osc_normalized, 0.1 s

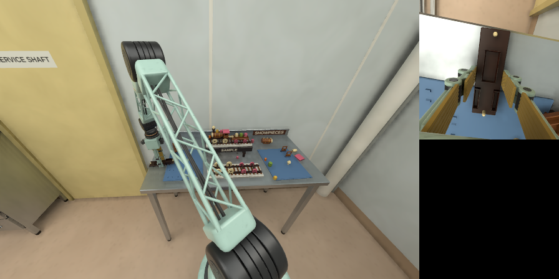R 799 -295 935, -6 -4 -100, 66 -75 -1, 55. Base. Camera 31 138 1691, 48 -67 -57, -81 -58 0

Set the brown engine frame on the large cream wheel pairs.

[-0.005, -0.003, 0.042, 0.000, 0.000, 0.000, 0.43, 0.000, 0.000, 0.000]
